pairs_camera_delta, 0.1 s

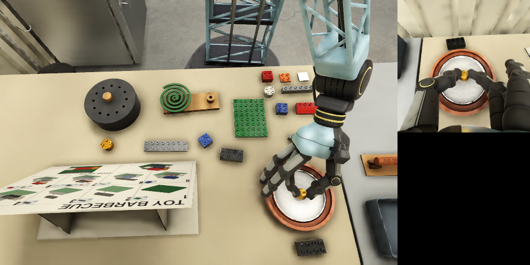R 263 142 591, -12 93 36, -99 -15 5, 10, tips 0 -15 174, 30 99 175, 0 17 178, -30 95 176. Camera 666, -4 -39 -92

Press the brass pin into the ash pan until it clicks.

position x=-1 y=+0 z=+1 rotation rx=+0.0 ry=+0.0 rz=-0.1 grip=+2 thumb thumb_x=+0 thumb_y=-1 thumb_z=-1 index index_x=+0 index_y=+0 index_z=+0 middle middle_x=+0 middle_y=+1 middle_z=+0 ring ring_x=+0 ring_y=+1 ring_z=+0
